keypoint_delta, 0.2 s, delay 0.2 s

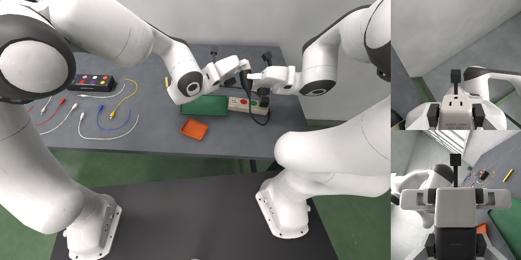R 194 453 529, -100 -6 6, -2 84 55, 45. L 169 424 571, 91 -22 36, 2 -83 -55, 41. Camera 652, 0 83 55, 100 0 0

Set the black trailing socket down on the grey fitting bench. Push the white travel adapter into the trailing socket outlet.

R500501499501508505501491494 L499499502501477486500521515
